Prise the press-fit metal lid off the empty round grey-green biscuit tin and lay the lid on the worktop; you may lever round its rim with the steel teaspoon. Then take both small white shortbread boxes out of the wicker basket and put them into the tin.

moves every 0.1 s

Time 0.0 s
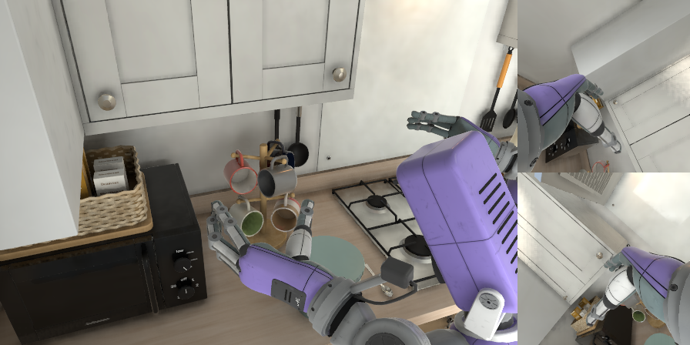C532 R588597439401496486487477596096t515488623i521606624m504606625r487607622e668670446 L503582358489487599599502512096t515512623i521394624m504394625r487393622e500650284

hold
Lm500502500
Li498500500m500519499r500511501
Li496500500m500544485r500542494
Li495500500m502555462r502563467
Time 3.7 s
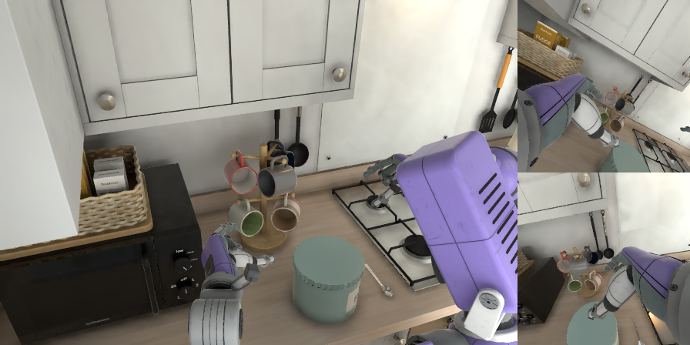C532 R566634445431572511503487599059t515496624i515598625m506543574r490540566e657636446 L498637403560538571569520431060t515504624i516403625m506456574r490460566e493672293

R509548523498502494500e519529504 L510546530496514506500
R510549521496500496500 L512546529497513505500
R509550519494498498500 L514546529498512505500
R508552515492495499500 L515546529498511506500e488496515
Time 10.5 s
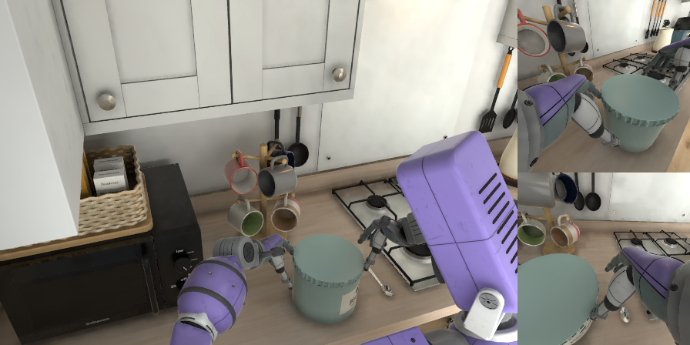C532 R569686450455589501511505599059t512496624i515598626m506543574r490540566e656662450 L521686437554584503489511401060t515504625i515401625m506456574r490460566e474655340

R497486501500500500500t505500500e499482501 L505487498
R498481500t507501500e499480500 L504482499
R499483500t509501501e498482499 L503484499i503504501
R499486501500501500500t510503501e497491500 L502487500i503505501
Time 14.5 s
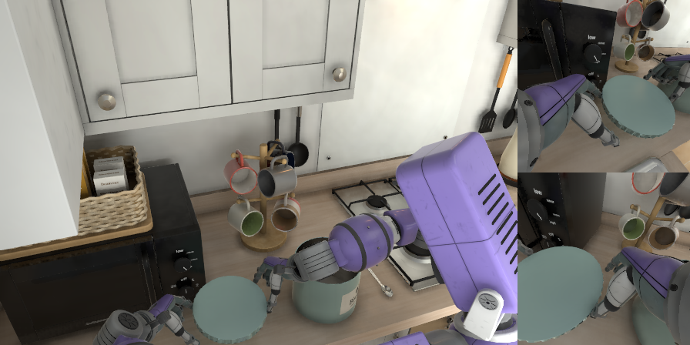C532 R504703429464592488472502596056t512499624i515598626m506543574r490540566e601653438 L463702407562577516524501403060t515504625i516401625m506456574r490460566e479663314

R492534490503508495500t516506501e477533484 L498536501498503497500i505508502
R493528494503506498500e484533487 L499532502
R494525497503504499500t516506501e489531489 L500528502499503499500i504509502
R497519498503503500500t516506501e493524492 L499522501499503499500
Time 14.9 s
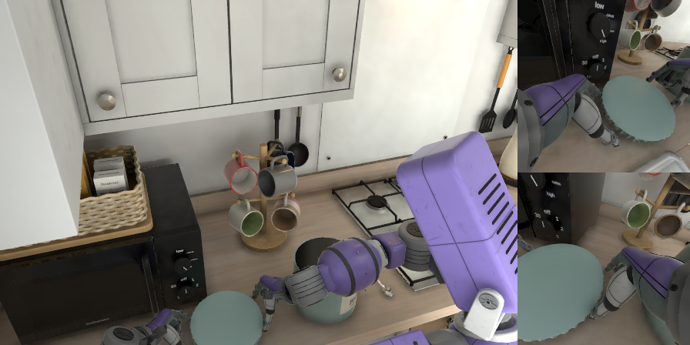C532 R502714427467594494477498597058t514497624i515598626m506543574r490540566e595666433 L461714407564576515523499403060t515504625i517400625m506456574r490460566e477662319

R500514498t516506501e497518495 L498516501
R503508498501503501500e500511498 L497510501i503510502
R506502499 L496504501
R506497499t509505501 L495498501
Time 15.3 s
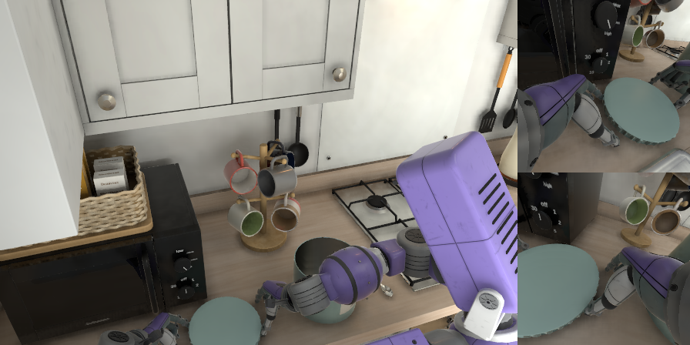C532 R504717426467594496479496598056t524499625i515598626m506543574r490540566e595671433 L459717408564575514522499402057t515504625i518407626m506456574r490460566e476661323

R506493500t505504500 L495494501
R504488500t503502500 L495488500i501501501
R503484500t498500500 L497484500i501499500
R502485500t492496500 L498485500i497495499
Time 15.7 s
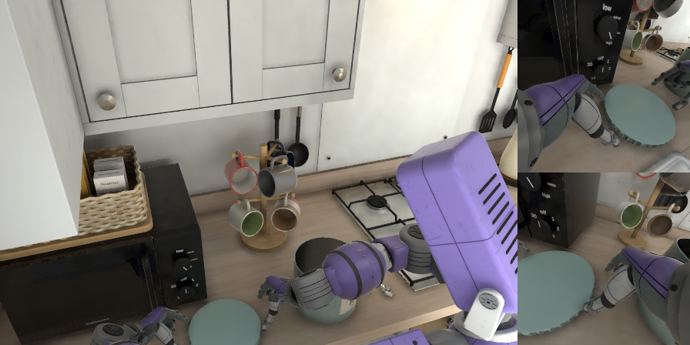C532 R506711426466594496479497598054t526502625i515598626m506543574r490540566e596669434 L457711408564575513521499402056t515504625i519409627m506456574r490460566e476661324

R501488500t489495499 L499488500i496494498
R500493500t491495499 L500493500
Rt495497499 L500497500
hold
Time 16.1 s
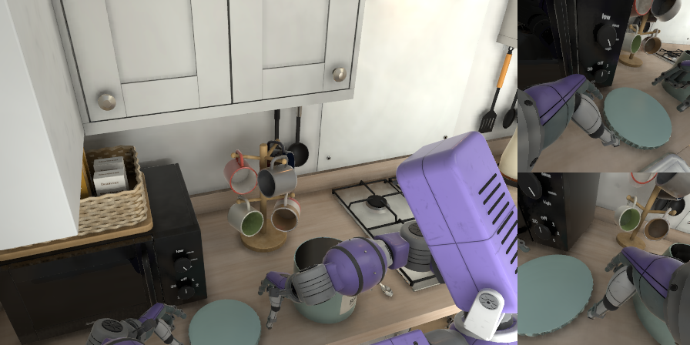C532 R506709426466594496479497598059t515496625i515598626m506543574r490540566e596667434 L457709408564575513521499402059t515504625i515403625m506456574r490460566e476661323

hold
R498496500500499500500 L502495500500501502500t500499500i500502500
R495490500499497501500 L503488499500503504500t500494500i500507500
R492480501499495501500 L505477498500504508500t500489500i500512500
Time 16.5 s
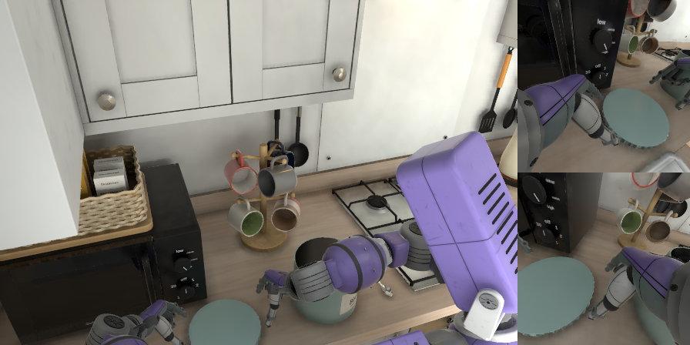C532 R505707426466594495478497597059t515496624i515598626m506543574r490540566e596667434 L458707408563577512519499402056t515502625i515406625m506456574r490460566e476661322

R491472503499493502500e503478504 L505468497500506512500t500489500i500512500
R493464506498491503500e507465507 L504459496501506515500t500490500i500512500
R498461510497491504500e517460511 L502455494502506517500t500490500i500505500
R508458516496490505500e527460515 L500450494503505518500i500505500
